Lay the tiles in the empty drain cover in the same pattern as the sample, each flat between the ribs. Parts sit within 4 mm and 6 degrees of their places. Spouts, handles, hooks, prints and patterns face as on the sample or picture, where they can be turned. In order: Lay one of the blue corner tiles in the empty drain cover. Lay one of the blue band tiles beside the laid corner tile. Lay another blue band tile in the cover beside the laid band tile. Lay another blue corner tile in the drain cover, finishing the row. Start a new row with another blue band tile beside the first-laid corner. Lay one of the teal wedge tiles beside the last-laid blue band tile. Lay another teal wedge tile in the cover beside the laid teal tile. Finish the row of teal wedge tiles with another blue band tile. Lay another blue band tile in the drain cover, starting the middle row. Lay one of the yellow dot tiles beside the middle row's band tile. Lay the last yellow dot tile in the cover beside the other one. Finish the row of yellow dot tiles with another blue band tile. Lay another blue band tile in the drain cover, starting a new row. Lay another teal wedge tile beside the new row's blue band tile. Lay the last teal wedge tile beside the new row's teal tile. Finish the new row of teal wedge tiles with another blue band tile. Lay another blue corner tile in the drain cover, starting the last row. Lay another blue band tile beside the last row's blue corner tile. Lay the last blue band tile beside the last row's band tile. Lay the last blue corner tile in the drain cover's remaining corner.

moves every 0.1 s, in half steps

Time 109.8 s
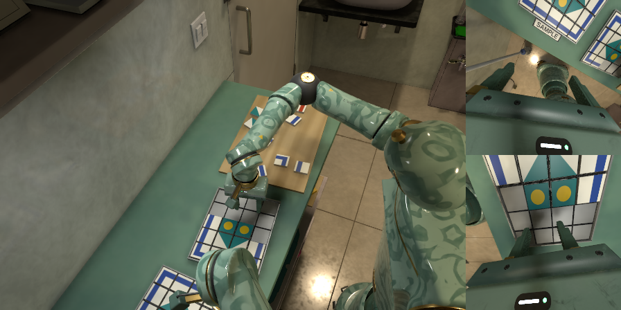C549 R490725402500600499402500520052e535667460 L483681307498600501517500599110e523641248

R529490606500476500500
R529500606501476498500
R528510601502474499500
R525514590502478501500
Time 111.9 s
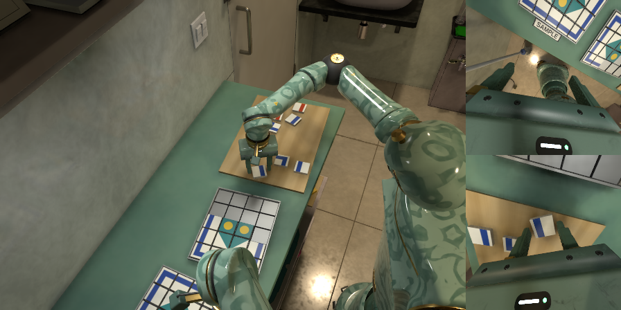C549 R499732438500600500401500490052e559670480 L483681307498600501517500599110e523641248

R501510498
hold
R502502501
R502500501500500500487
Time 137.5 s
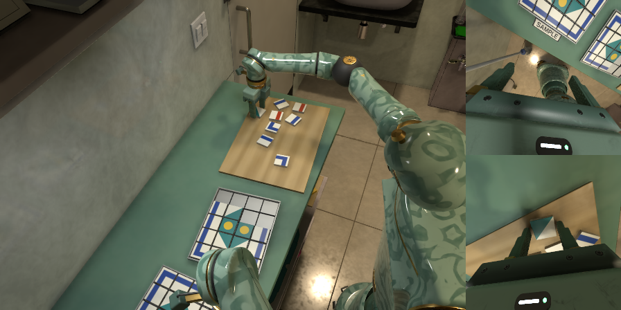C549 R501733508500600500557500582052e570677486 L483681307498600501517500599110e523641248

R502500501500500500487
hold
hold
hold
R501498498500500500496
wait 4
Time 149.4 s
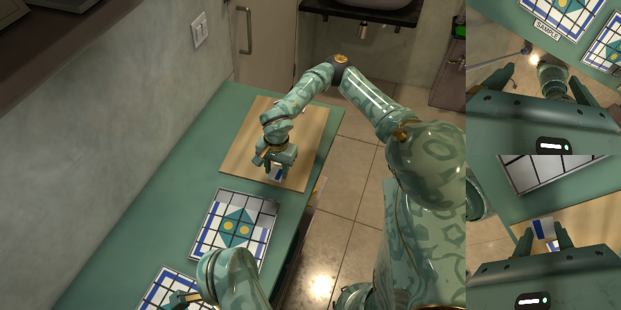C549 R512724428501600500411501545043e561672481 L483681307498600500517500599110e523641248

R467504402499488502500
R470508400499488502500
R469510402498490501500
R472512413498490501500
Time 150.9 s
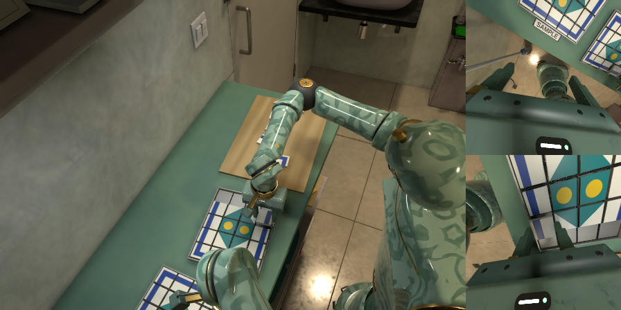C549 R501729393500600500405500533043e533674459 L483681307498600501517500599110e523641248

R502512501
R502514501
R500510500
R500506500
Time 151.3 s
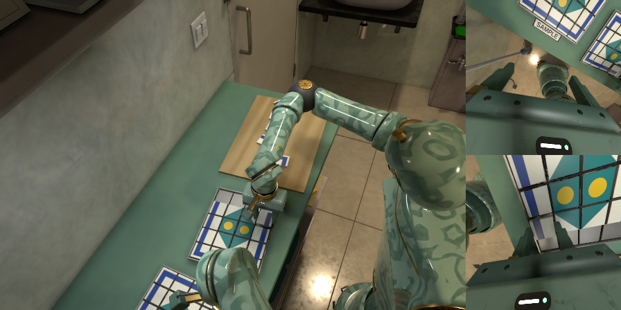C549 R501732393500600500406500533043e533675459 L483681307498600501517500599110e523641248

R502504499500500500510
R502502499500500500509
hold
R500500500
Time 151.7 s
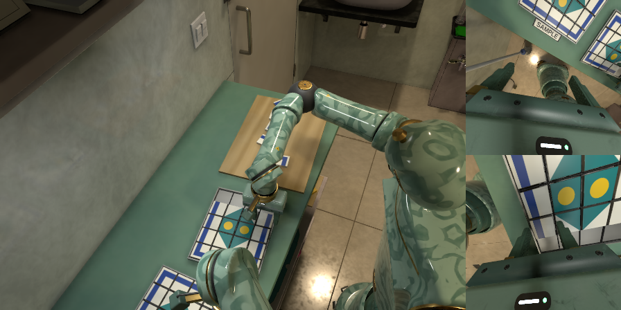C549 R501732393500600500406500533052e533676459 L483681307498600501517500599110e523641248

hold
hold
hold
R501490502
R502480507
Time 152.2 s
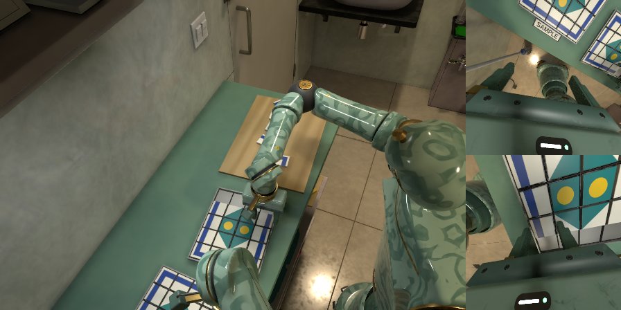C549 R501732393500600500406500533052e533675459 L483681307498600501517500599110e523641248

R506474524
R508474546500502500500
R511474574500504500500
R514476591500504500500
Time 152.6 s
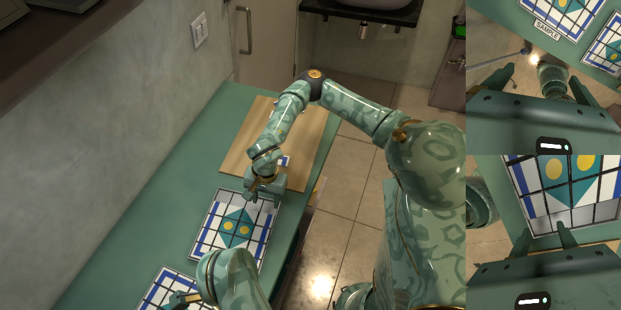C549 R502726403500600500406500535052e540672466 L483681307498600501517500599110e523641248

R516482600500504500500
R518488600500506500500
R518494599501506498500
R516498600
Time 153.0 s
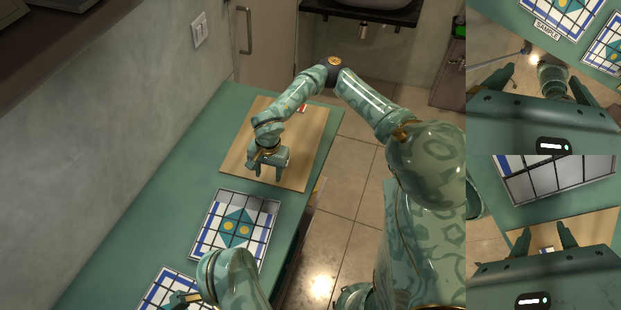C549 R505724425500600499408500538052e556671478 L483681307498600501517500599110e523641248

R515498602502504501500
R516498600502506501500
R516498598
R514500597500504500500
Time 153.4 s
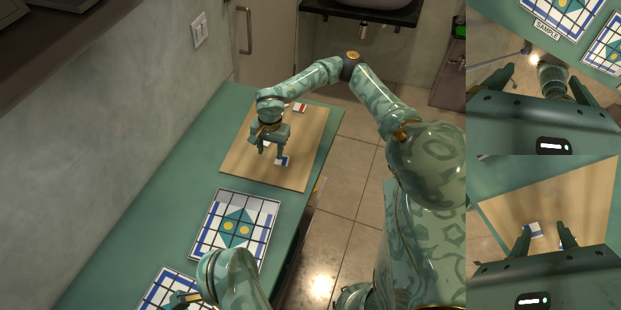C549 R509723450500600499409500541052e571672486 L483681307498600501517500599110e523641248

R514502599500506500500
R516504600502506499500
R516508600502504499500
R514512597502504501500
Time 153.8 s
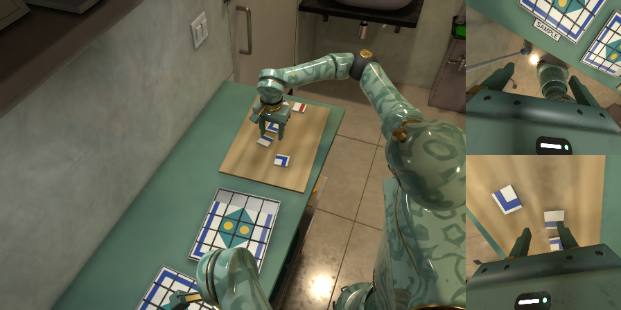C549 R511725471500600499411501545052e581674489 L483681307498600501517500599110e523641248

R513514587502504501500
R513514572502504501500
R509512550
R505510533
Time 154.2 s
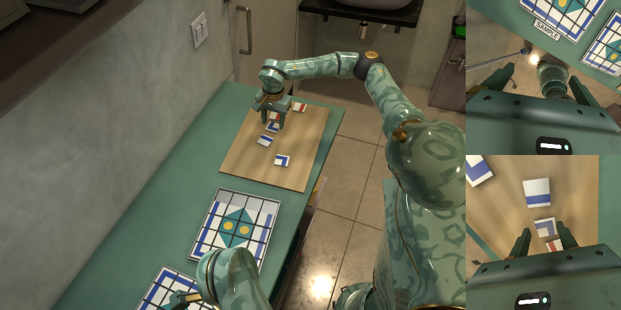C549 R513728485500600499412500547052e586676489 L483681307498600501517500599110e523641248

R503506518
R502502507
hold
R500500500500502500500
hold
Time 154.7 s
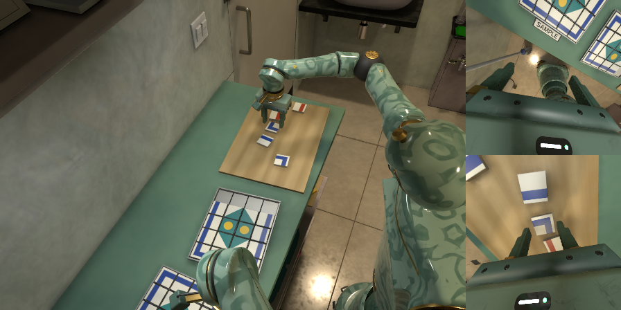C549 R513729487500600499412500547052e587676490 L483681307498600501517500599110e523641248

hold
hold
R500506500
R500514500
R500516500
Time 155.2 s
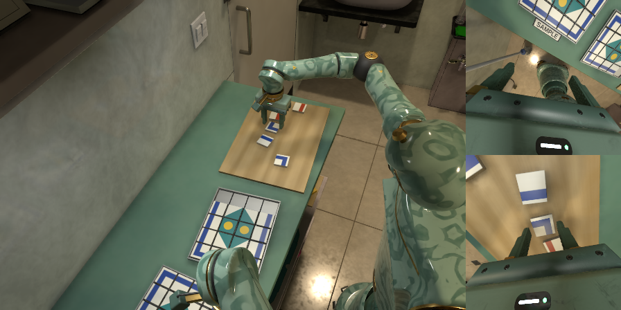C549 R513730487500600499412500547052e586677490 L483681307498600501517500599110e523641248

R502514501502500501500
R502508501
R500504500
hold
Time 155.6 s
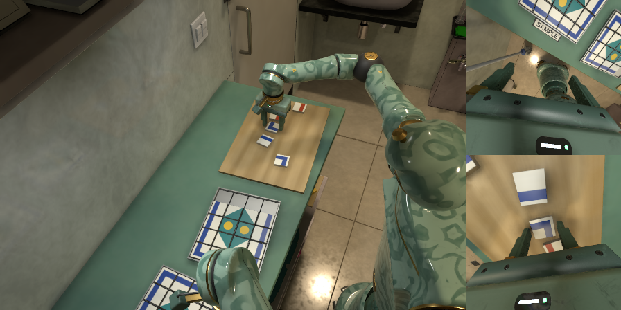C549 R513733487500600500412500547052e586677490 L483681307498600501517500599110e523641248

hold
R502500499500500500487
hold
hold
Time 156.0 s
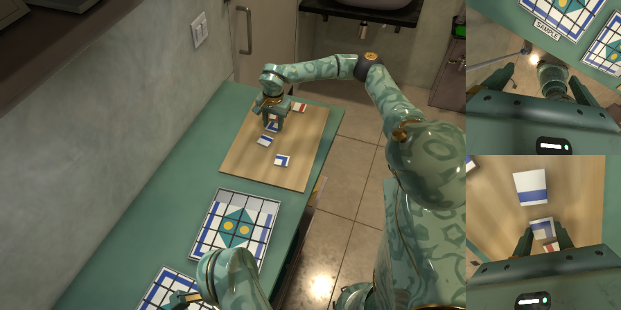C549 R513733487500600500412500547043e587677490 L483681307498600501517500599110e523641248

hold
R500498500500502500496
hold
R500498500500500500500
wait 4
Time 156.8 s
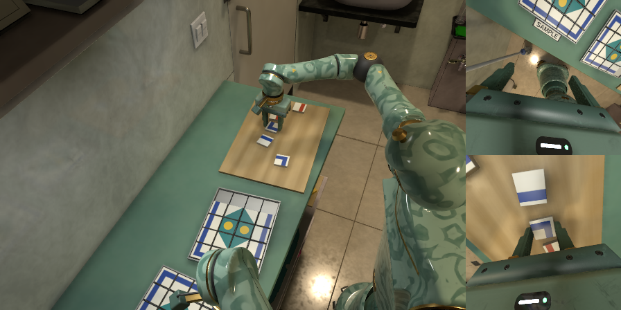C549 R513733487500600500412500548043e586677490 L483681307498600501517500599110e523641248

R502486501
R501474498
R494468486500508500500
R485470473500516500500e482484497
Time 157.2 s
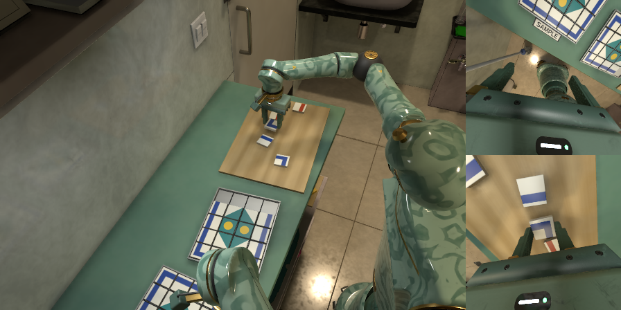C549 R513728486500600500413500550043e586676489 L483681307498600501517500599110e523641248

R475476458500524500500
R467482447500530500500
R465488440500532500500
R463490438500534500500
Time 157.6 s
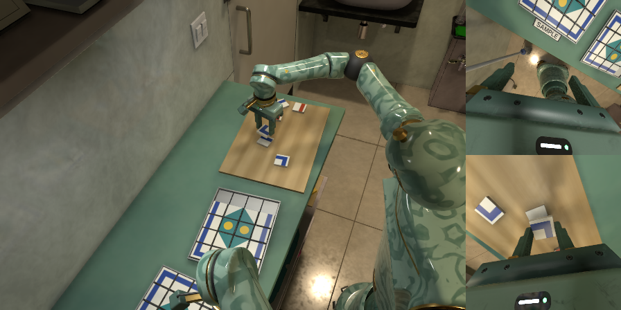C549 R505724474500600501428500569043e578674488 L483681307498600501517500599110e523641248

R463496438498536499500
R463498438498536501500
R463498440499534502500
R463498440500534500500
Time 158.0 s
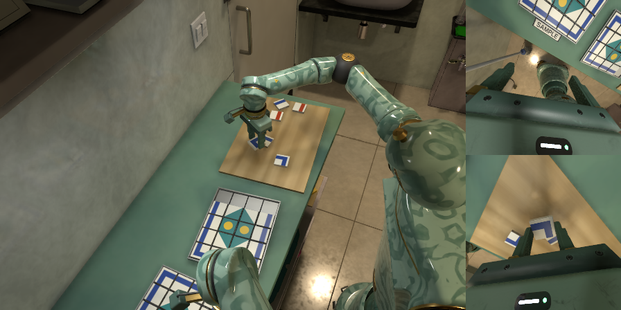C549 R497724460500600500449500586043e567673484 L483681307498600501517500599110e523641248

R463498440500536500500
R461498437500536500500
R463498438500536500500
R463498438499536502500
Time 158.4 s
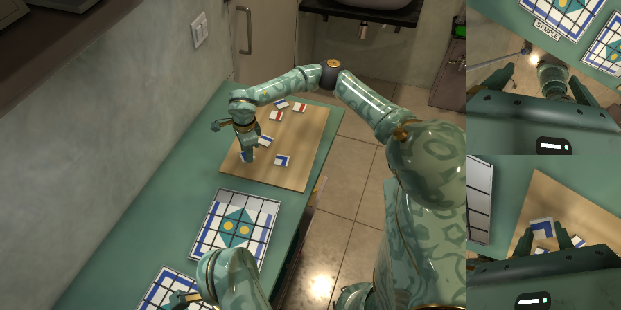C549 R490724448501600500471500596043e556673479 L483681307498600501517500599110e523641248

R463498440499534502500
R461498437500534500500
R463502438500536500500
R463504438501536502500
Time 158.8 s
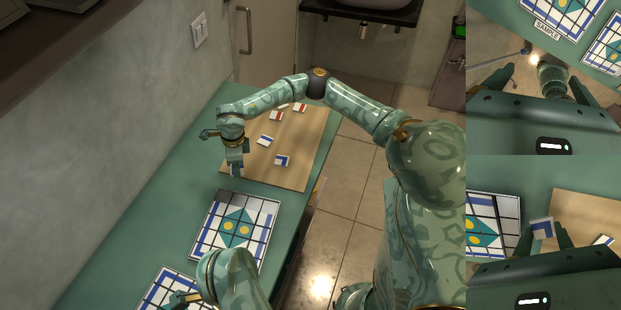C549 R482724434501600500498500600043e545674471 L483681307498600501517500599110e523641248

R463508440501536502500
R463510440500534500500
R467512447500530500500
R475514456499526502500
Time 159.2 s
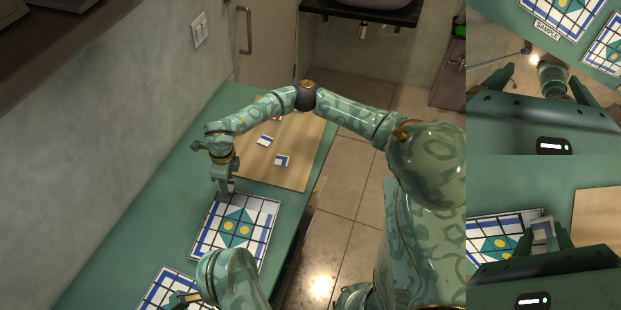C549 R473727420501600500525500597043e535677461 L483681307498600501517500599110e523641248

R482514468499518502500
R489510478500512500500
R494506490500506500500
R497502495
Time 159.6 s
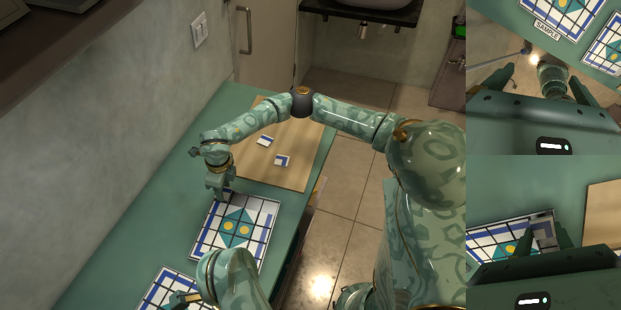C549 R471729416501600500533500594043e532679457 L483681307498600501517500599110e523641248

hold
hold
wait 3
R502504501500502500500
R502510501
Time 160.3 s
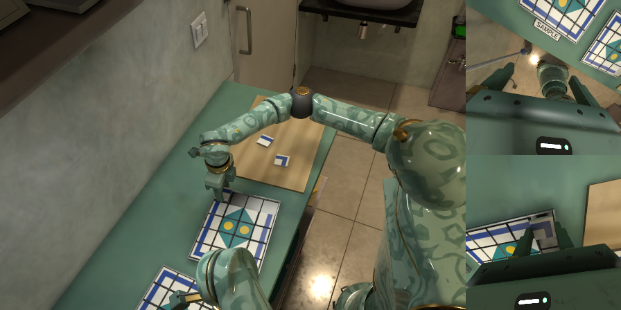C549 R471730416501600500533500594043e531679457 L483681307498600501517500599110e523641248

R500510500499500502500
R500508500
R502506501
R502504501500500500510
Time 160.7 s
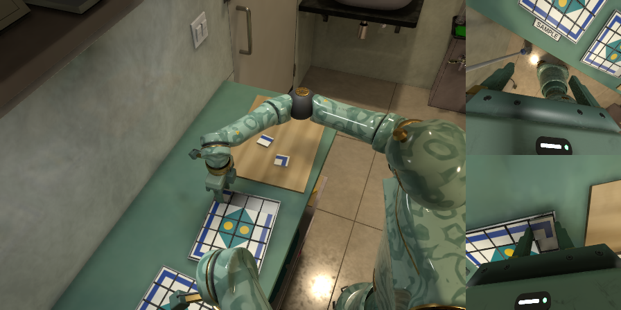C549 R471732416500600500533500594043e532680457 L483681307498600501517500599110e523641248

R502502501500500500509
hold
hold
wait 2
R502490501
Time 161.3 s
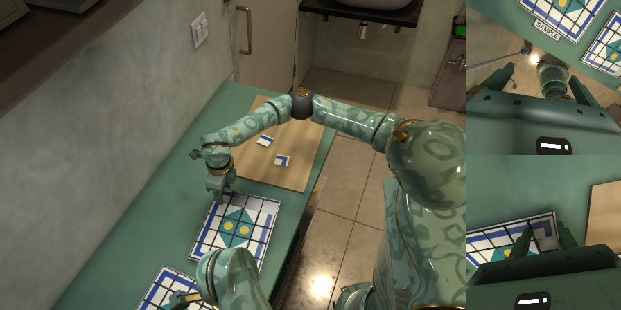C549 R471732416500600500533500594052e532681457 L483681307498600501517500599110e523641248

R505480505500502500500
R515474521500504500500
R530472542500506500500
R544474566500510500500
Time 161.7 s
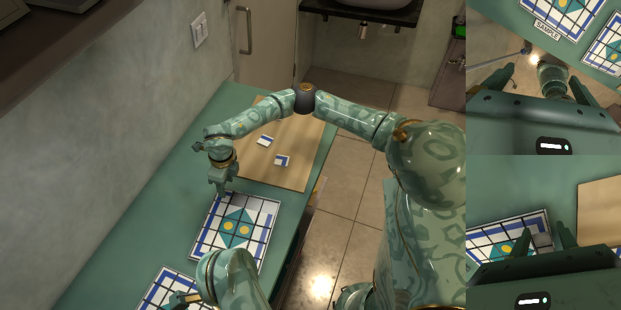C549 R474727421500600500536500593052e535678461 L483681307499600501517500599110e523641248

R554478582500512500500
R560482590501512498500
R560488590501512498500
R560496590501512498500
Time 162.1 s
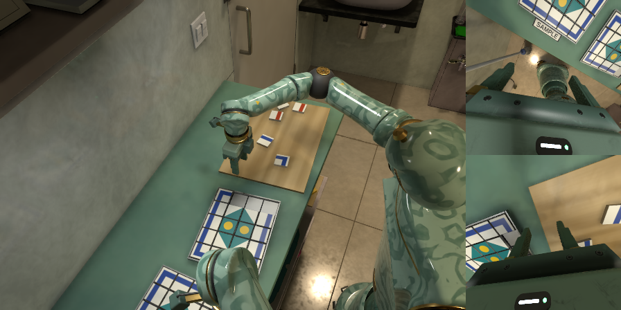C549 R486724440500600500544500590052e550676475 L483681307499600501517500599110e523641248

R562502590500512500500
R562506590500514500500
R561510588501514498500
R551514577501510498500
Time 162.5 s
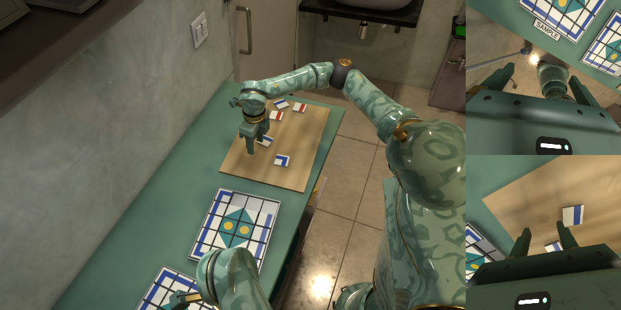C549 R498725460500600500553501585052e567677485 L483681307498600501517500599110e523641248

R540514563501508498500
R531512546501506498500
R520510531502504501500
R512506516
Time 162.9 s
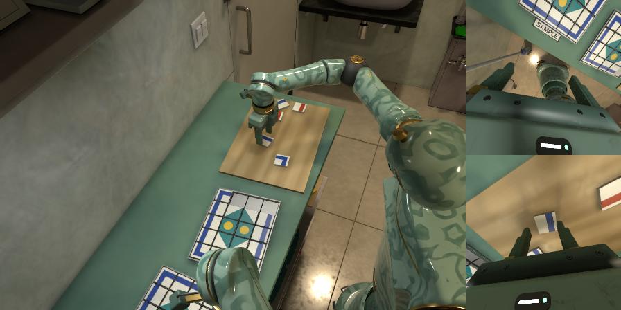C549 R505728471500600500557500582052e576679488 L483681307498600501517500599110e523641248

R505502505500502500500
R502500501
hold
hold
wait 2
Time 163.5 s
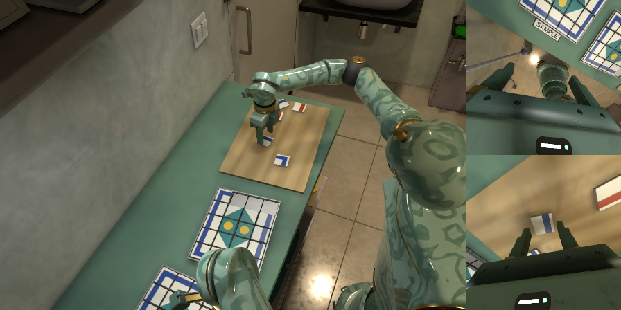C549 R506729471500600500558500582052e577679488 L483681307498600501517500599110e523641248

R500508500
R500516500
R500518500500498500500
R502514499
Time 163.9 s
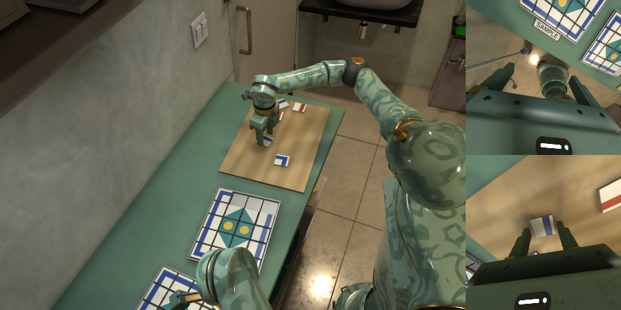C549 R505731472500600500557500582052e577680488 L483681307498600501517500599110e523641248

R502510499
hold
R500502500
R500500500500500500487
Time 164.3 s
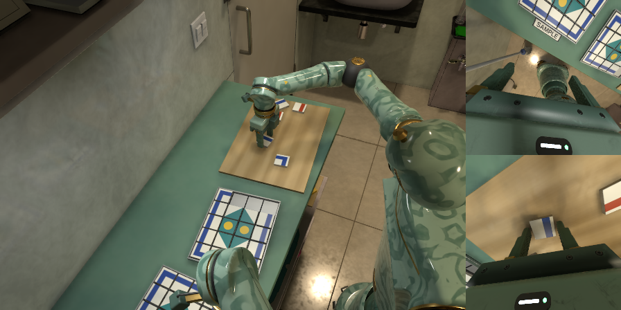C549 R505733471500600500557500582052e577680488 L483681307498600501517500599110e523641248

hold
hold
hold
R502498501500500500496
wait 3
R501486498
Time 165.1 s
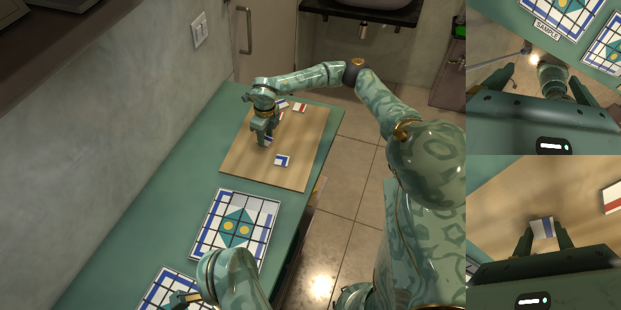C549 R506733472500600500557500582043e577680488 L483681307498600501517500599110e523641248

R499474496
R491468479500498500500
R483470456500494500500
R471474432500492500500
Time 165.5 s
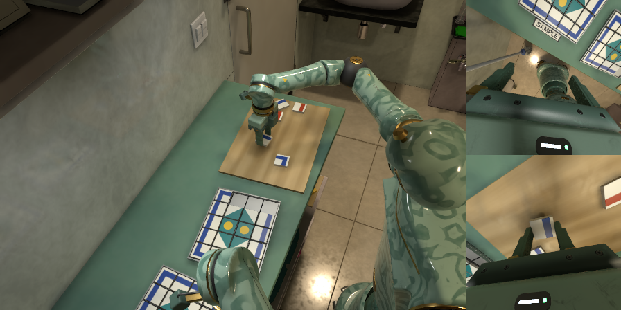C549 R504727467500600500555500583043e574678487 L483681307498600501517500599110e523641248

R464480415500490500500
R462486406500488500500e436490476
R461492404500486500500e430488468
R461498402500486500500
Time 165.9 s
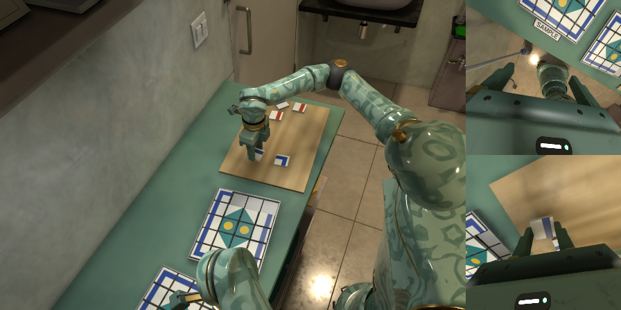C549 R496724447501600500547499588043e560676481 L483681307498600501517500599110e523641248

R460502399498488501500
R460508399498488501500
R461510404500486500500
R466512414500488500500
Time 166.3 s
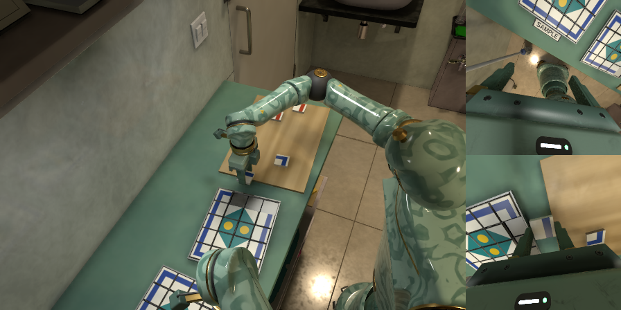C549 R488725428501600500540500592043e544677470 L483681307498600500517500599110e523641248

R472512430499490502500
R479512448
R487510465499496502500
R494506484
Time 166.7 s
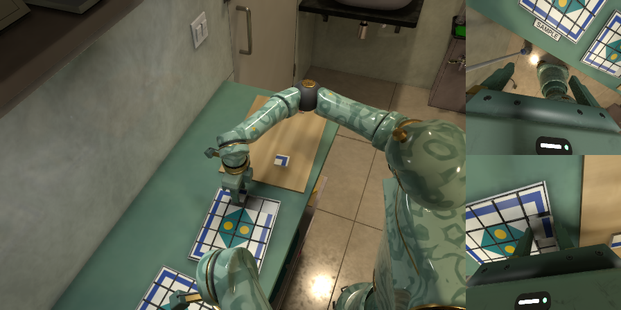C549 R482729413500600500534500594043e536678462 L483681307498600501517500599110e523641248

R498502493
hold
hold
hold
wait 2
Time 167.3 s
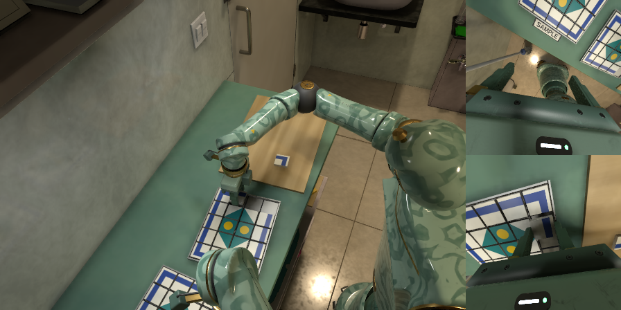C549 R482729412500600500533500594043e536679462 L483681307498600501517500599110e523641248

R501506502
R501512502498498499500
R502512501
R502510501500500500500
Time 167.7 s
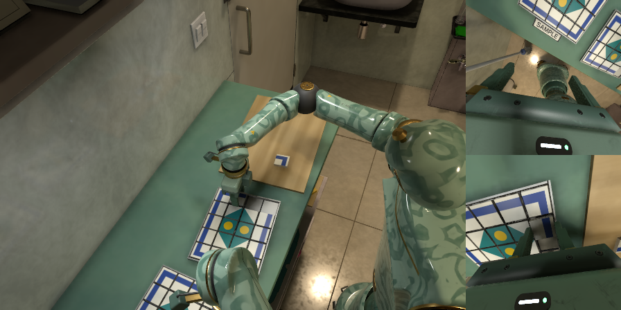C549 R482731412500600499533501595043e536680462 L483681307498600501517500599110e523641248

R502508501
R502504501500500500510
R502502501500500500509
hold
